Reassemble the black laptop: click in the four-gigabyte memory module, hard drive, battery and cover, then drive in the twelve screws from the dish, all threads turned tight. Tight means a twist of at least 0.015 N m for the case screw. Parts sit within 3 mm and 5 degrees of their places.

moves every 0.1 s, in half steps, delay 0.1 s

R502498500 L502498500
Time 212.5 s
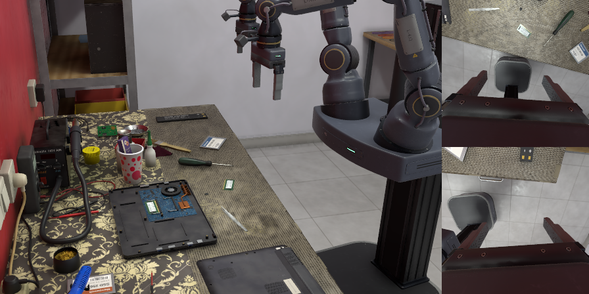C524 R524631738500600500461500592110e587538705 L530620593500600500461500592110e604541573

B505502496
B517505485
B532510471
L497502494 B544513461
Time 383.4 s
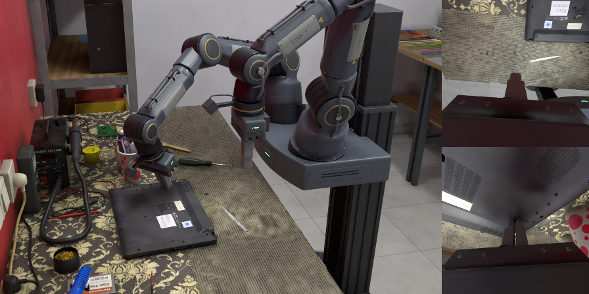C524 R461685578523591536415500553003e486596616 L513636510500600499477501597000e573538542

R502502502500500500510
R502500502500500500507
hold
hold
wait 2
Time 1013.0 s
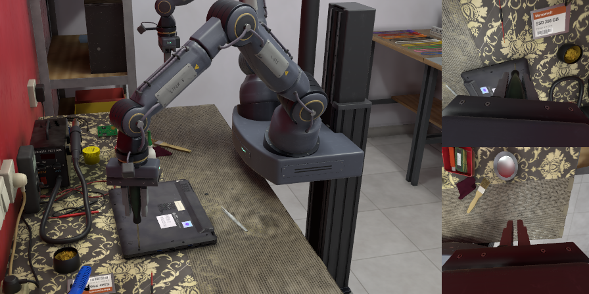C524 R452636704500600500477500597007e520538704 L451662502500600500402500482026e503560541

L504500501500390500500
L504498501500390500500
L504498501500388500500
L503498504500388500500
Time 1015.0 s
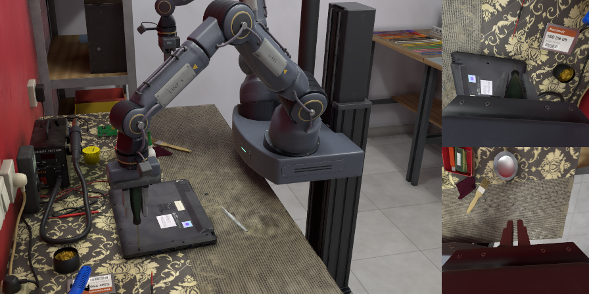C524 R452637704500600500477500597007e520538704 L451663502500600500401500485026e504561539

L502506502500616500500
L502506502500614500500
L502506502500614498500
L502506502502614498500
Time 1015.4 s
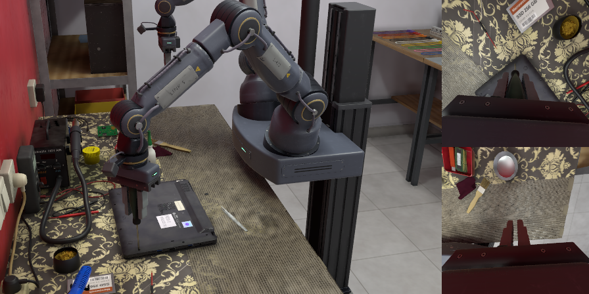C524 R452636704500600500477500597007e520538704 L450663502500600500423500564026e508562534

L502506502502614500500
L504506501500612500500
L504506501500616500500
L504506501500614500500
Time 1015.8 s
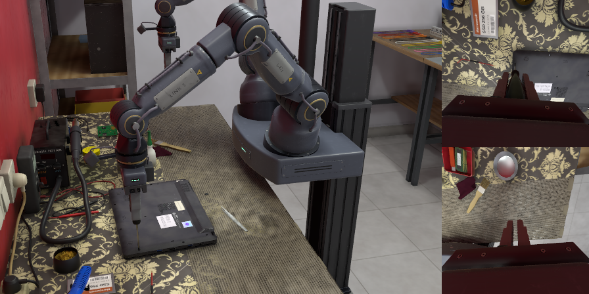C524 R452636704500600500477500597007e520538704 L450663503500600500494500600026e511563529

L504506501500616500500
L504506501500614500500
L504506499500614500500
L506506499500614500500
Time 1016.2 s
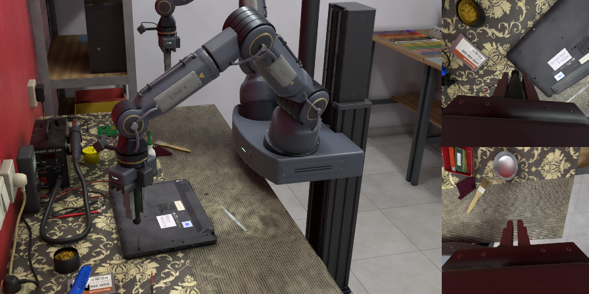C524 R452636704500600500477500597007e520538704 L450663503500600500571500571026e514565525

L506506499500612500500
L506506499498616500500
L506506499498614500500
L506506499500614500500
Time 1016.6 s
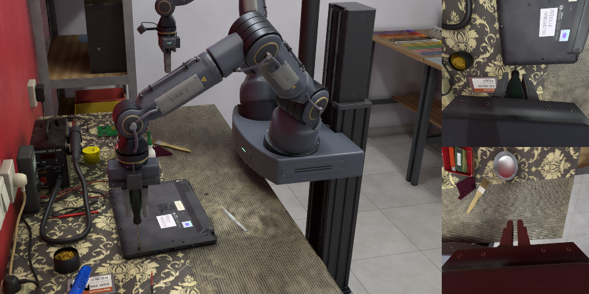C524 R452636704500600500477500597007e520538704 L451663503500600500600500495026e518567521

L504506497500614500500
L504506497500604500500
L504506497500566500500
L504506499500526500500
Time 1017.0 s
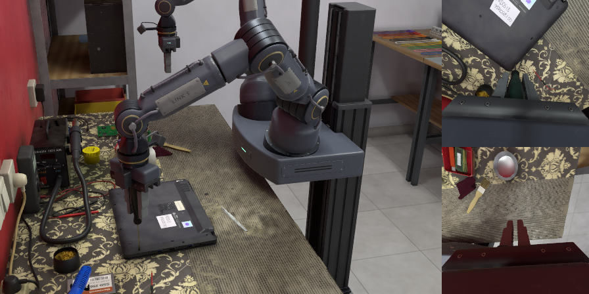C524 R452636704500600500477500597007e520538704 L451663503500600500569500427026e520570518

hold
hold
L502498500
L502494500500492500500
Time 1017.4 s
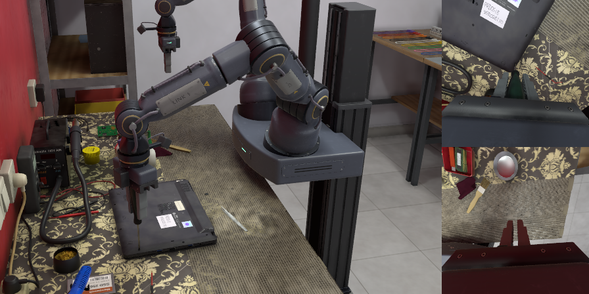C524 R452636704500600500477500597007e520538704 L451663503500600500565500424026e520570517

L502492500500454500500
L500494502500414500500
L500496502500394500500
L500498502498390500500
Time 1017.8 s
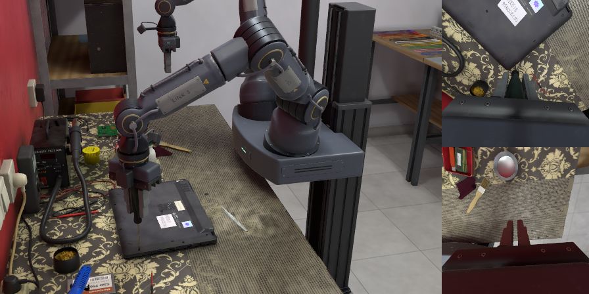C524 R452636704500600500477500597007e520538704 L451662503500600500595500467026e518567520

L500498500498388500500
L498498502500390500500e488494512
L500498500500390500500
L500498500500390500500
